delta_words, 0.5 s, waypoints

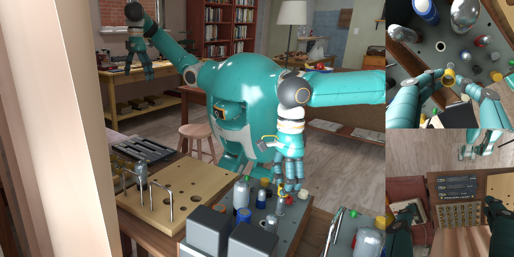R -219 200 1118, 0 100 0, 75 0 -66, 126, tips 0 -75 146, 12 74 147, -12 74 147. L 230 379 592, 1 100 -5, -19 5 98, 17, tips 0 17 145, 12 -17 146, -12 -16 146. Base. Camera 520, 0 36 93, 100 -1 0

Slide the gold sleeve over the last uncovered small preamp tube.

L left 1 down 22 away 1 tipaway 0 close 14t500484493i500512495m500512495
